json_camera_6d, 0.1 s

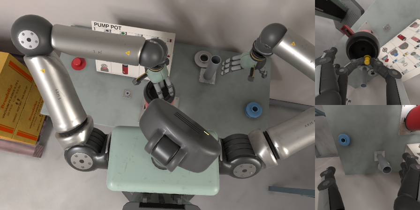R 365 -139 983, 0 30 95, -98 -18 5, 126, tips 0 -88 138, 23 86 139, 0 86 139, -23 86 139. L -6 -95 921, 0 29 96, -55 -80 24, 8, tips 0 13 145, 23 -78 145, 0 -13 146, -23 -78 145. Base. Camera 1225, 0 -30 -95
{"right": {"position": [0.365, -0.139, 0.983], "rotation": [-0.192, 0.936, -0.296, -0.981, -0.184, 0.054], "gripper": 0.126, "thumb": [0.000, -0.088, 0.138], "index": [0.023, 0.086, 0.139], "middle": [0.000, 0.086, 0.139], "ring": [-0.023, 0.086, 0.139]}, "left": {"position": [-0.006, -0.095, 0.921], "rotation": [-0.838, 0.523, -0.157, -0.546, -0.802, 0.241], "gripper": 0.008, "thumb": [0.000, 0.013, 0.145], "index": [0.023, -0.078, 0.145], "middle": [0.000, -0.013, 0.146], "ring": [-0.023, -0.078, 0.145]}, "base": [0.000, 0.000, 0.000]}

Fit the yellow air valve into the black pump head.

{"right": {"position": [0.365, -0.139, 0.982], "rotation": [-0.192, 0.936, -0.296, -0.981, -0.184, 0.054], "gripper": 0.126, "thumb": [0.000, -0.088, 0.137], "index": [0.023, 0.086, 0.139], "middle": [0.000, 0.086, 0.139], "ring": [-0.023, 0.086, 0.139]}, "left": {"position": [0.013, -0.083, 0.928], "rotation": [-0.824, 0.544, -0.158, -0.567, -0.788, 0.241], "gripper": 0.000, "thumb": [0.000, 0.004, 0.141], "index": [0.023, -0.079, 0.145], "middle": [0.000, 0.003, 0.139], "ring": [-0.023, -0.079, 0.145]}, "base": [0.000, 0.000, 0.000]}
